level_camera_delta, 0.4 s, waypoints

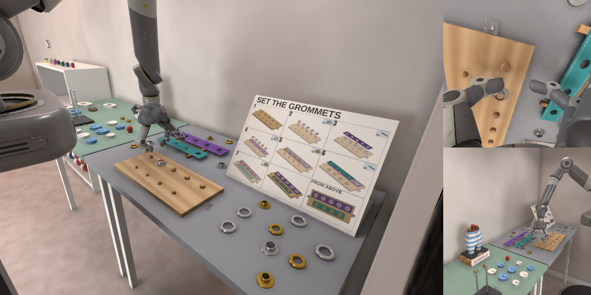R -247 382 834, 0 100 0, 52 0 85, 41, tips 0 -34 158, 30 124 158, 0 31 160, -30 123 159. Camera 435, 1 41 91, 100 -1 0

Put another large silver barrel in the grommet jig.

R426512648500444500501t500500500i500501499m500500500r500503497
